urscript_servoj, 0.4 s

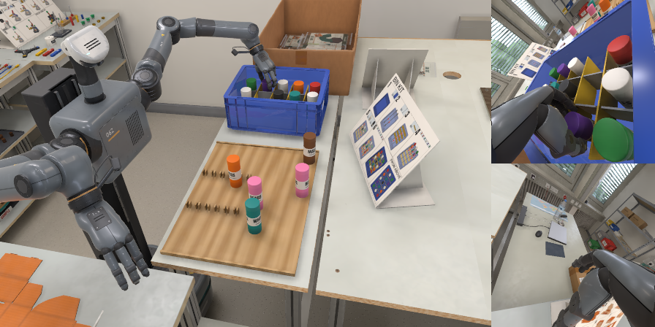R joints 77 119 -58 96 -85 78 -150, 481 -479 1228, -1 0 -100, 87 -49 -1, 96, tips 17 -13 122, 29 106 123, 6 107 125, -18 107 121. L joints 74 122 -95 81 149 -60 -83, 387 668 1015, 9 13 -99, -79 61 1, 51, tips 17 -12 124, 27 -80 125, 6 -80 125, -13 -42 59. Torso joints 652. Camera 957 -864 1895, -33 70 -63, 93 36 -8
servoj([1.3499, 2.0759, -1.0109, 1.6814, -1.4907, 1.3578, -2.6102]) # right
rq_move(0) # right
set_thumb([0.017, -0.013, 0.122]) # right
set_index([0.029, 0.106, 0.123]) # right
set_middle([0.006, 0.107, 0.125]) # right
set_ring([-0.018, 0.107, 0.121]) # right
servoj([1.2960, 2.1221, -1.6630, 1.4112, 2.5946, -1.0393, -1.4539]) # left
rq_move(120) # left
set_thumb([0.017, -0.012, 0.124]) # left
set_index([0.027, -0.080, 0.125]) # left
set_middle([0.006, -0.080, 0.125]) # left
set_ring([-0.013, -0.042, 0.059]) # left
set_torso([0.652])

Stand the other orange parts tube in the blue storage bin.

servoj([1.3496, 2.0774, -1.0119, 1.6817, -1.4895, 1.3563, -2.6111]) # right
servoj([1.3006, 2.1355, -1.6359, 1.4164, 2.5751, -1.0617, -1.4293]) # left
rq_move(110) # left
set_thumb([0.017, -0.011, 0.124]) # left
set_index([0.027, -0.083, 0.125]) # left
set_middle([0.006, -0.083, 0.125]) # left
set_ring([-0.013, -0.041, 0.066]) # left
